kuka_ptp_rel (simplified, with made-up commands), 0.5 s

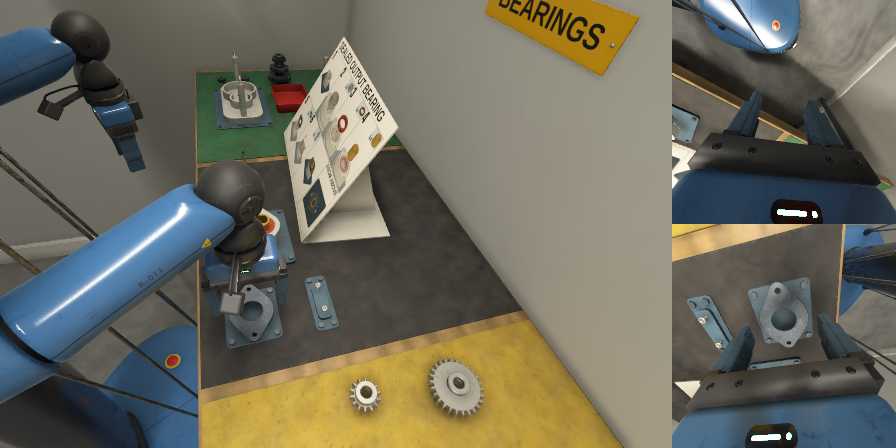R joints -8 -32 131 0 -99 -57, 237 -193 51, 0 0 -100, -91 42 0, 89. L joints 0 -38 142 0 -105 0, 205 216 99, 0 0 -100, 0 100 0, 60. Torso joints 804. Base. Camera 119 -483 537, 50 49 -71, 76 -64 9

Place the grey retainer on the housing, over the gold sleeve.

R: PTP_REL {A1 0.51, A2 -0.11, A3 -4.01, A4 0.00, A5 4.12, A6 -1.79}
